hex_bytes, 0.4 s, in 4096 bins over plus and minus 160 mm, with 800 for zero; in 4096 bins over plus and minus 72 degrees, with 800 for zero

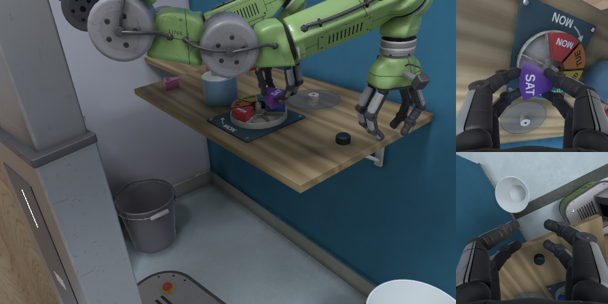R 286 365 700, 0 100 0, -98 0 -20, 36, tips 19 -26 146, 18 26 146, -18 26 147, -18 -26 146. L 93 373 968, -17 97 15, -73 -23 64, 32, tips 19 24 146, 18 -23 146, -18 -23 146, -18 24 146. Base. Camera 463, -4 49 87, 100 9 0

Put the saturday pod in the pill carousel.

800800800800800800B6C8008008008008008008008008008008008007FA7F18D97F08007FFDDE800800800800800800800800800800800800800800800
